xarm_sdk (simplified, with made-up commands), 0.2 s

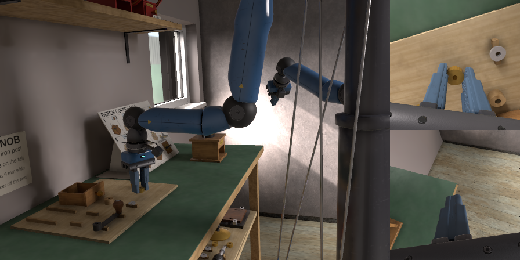R 621 -139 1039, 70 -12 -71, -17 -99 0, 0. L 272 538 848, 3 2 -100, -43 90 0, 24. Base. Camera -799 655 1219, 94 -27 -18, -29 -96 -6
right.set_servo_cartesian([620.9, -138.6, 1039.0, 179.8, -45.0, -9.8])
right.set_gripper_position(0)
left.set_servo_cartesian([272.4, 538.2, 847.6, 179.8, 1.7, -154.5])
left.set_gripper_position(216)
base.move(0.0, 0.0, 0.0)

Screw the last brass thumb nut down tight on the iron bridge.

right.set_servo_cartesian([620.9, -138.8, 1038.9, 179.8, -45.0, -9.8])
right.set_gripper_position(10)
left.set_servo_cartesian([297.3, 524.0, 870.2, 180.8, 5.4, -146.5])
left.set_gripper_position(0)
base.move(-0.1, -0.1, 0.0)
